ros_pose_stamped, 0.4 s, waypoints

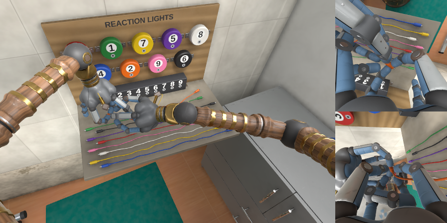R 708 177 182, 51 79 -34, -72 18 -66, 26, tips 0 -23 178, 23 0 178, 0 23 178, -23 0 178. L 730 208 161, -11 -16 -98, -84 55 0, 7, tips 0 13 162, 116 0 177, 0 -13 161, -115 0 177. Base. Camera 169 184 821, 60 -24 -77, -33 -94 4
right_pose: {position: {x: 0.7085, y: 0.1768, z: 0.1818}, orientation: {x: -0.636, y: 0.516, z: 0.060, w: 0.571}}
right_gripper: {position: 0.0261}
right_thumb: {thumb_x: 0.0000, thumb_y: -0.0226, thumb_z: 0.1785}
right_index: {index_x: 0.0231, index_y: 0.0000, index_z: 0.1782}
right_middle: {middle_x: 0.0000, middle_y: 0.0231, middle_z: 0.1783}
right_ring: {ring_x: -0.0232, ring_y: 0.0000, ring_z: 0.1783}
left_pose: {position: {x: 0.7304, y: 0.2079, z: 0.1607}, orientation: {x: 0.473, y: -0.876, z: 0.043, w: 0.085}}
left_gripper: {position: 0.0069}
left_thumb: {thumb_x: 0.0000, thumb_y: 0.0131, thumb_z: 0.1616}
left_index: {index_x: 0.1158, index_y: 0.0003, index_z: 0.1768}
left_middle: {middle_x: -0.0001, middle_y: -0.0134, middle_z: 0.1612}
left_ring: {ring_x: -0.1153, ring_y: 0.0000, ring_z: 0.1769}
base: {forward: 0.0000, left: 0.0000, turn_left: 0.000}

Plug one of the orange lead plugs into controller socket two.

right_pose: {position: {x: 0.7106, y: 0.1793, z: 0.1736}, orientation: {x: -0.635, y: 0.517, z: 0.058, w: 0.572}}
right_gripper: {position: 0.0257}
right_thumb: {thumb_x: 0.0000, thumb_y: -0.0234, thumb_z: 0.1793}
right_index: {index_x: 0.0230, index_y: 0.0000, index_z: 0.1791}
right_middle: {middle_x: 0.0000, middle_y: 0.0229, middle_z: 0.1792}
right_ring: {ring_x: -0.0230, ring_y: 0.0000, ring_z: 0.1791}
left_pose: {position: {x: 0.7304, y: 0.2087, z: 0.1598}, orientation: {x: 0.474, y: -0.876, z: 0.043, w: 0.083}}
left_gripper: {position: 0.0000}
left_thumb: {thumb_x: 0.0000, thumb_y: 0.0072, thumb_z: 0.1575}
left_index: {index_x: 0.1157, index_y: 0.0002, index_z: 0.1769}
left_middle: {middle_x: 0.0000, middle_y: -0.0037, middle_z: 0.1546}
left_ring: {ring_x: -0.1159, ring_y: 0.0000, ring_z: 0.1771}
base: {forward: 0.0001, left: 0.0001, turn_left: 0.001}
